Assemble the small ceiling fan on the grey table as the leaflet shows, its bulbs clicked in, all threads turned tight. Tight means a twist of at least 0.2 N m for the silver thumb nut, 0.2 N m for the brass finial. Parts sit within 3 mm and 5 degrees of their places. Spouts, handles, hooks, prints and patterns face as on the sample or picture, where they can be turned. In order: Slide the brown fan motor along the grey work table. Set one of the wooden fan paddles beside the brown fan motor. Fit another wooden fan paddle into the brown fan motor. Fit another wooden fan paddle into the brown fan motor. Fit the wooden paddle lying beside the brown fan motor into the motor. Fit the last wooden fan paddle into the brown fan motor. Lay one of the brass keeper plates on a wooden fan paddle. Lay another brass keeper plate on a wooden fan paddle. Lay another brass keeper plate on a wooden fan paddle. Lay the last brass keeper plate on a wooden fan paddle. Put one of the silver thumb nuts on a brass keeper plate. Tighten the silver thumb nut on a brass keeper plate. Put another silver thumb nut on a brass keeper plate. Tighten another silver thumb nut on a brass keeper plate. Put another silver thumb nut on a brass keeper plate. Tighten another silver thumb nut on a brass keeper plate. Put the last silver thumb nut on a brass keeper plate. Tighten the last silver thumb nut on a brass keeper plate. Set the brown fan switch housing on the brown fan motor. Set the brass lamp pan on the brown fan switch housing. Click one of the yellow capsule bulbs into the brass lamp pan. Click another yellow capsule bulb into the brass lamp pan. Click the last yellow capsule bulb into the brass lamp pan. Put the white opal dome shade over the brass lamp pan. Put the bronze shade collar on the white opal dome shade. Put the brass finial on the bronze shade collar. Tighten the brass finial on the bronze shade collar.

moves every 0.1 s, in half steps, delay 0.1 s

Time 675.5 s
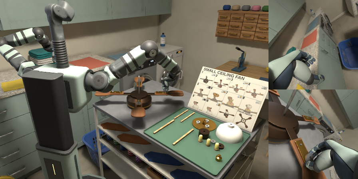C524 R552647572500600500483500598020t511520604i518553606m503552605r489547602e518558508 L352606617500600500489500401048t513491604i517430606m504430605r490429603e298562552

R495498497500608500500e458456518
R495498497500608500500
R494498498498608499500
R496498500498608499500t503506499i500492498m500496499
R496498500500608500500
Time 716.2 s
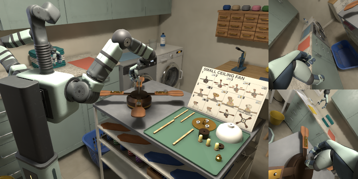C524 R492620555499600500423499564019t513523604i518554605m504554606r489549602e485543485 L353606602500600500475500403048t513491604i517430606m504430605r490429603e296562547

B487543551
B490534539
B494522526
B498511513
hold
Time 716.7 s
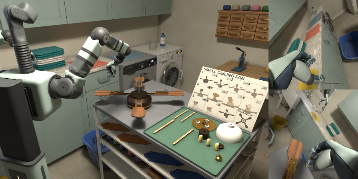C524 R458619572499600500414499551019t513523604i518554605m504554606r489549602e460543504 L313606598501600500489500401048t513491604i517430606m504430605r490429603e263562533

hold
hold
hold
hold
hold
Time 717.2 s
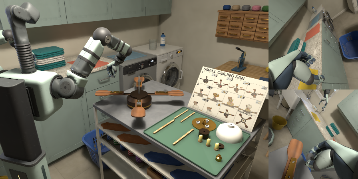C524 R460620573499600500414499551019t513523604i518554605m504554606r489549602e459543505 L315606598500600500489500401048t513491604i517430606m504430605r490429603e262562533

hold
hold
hold
hold
R499514497
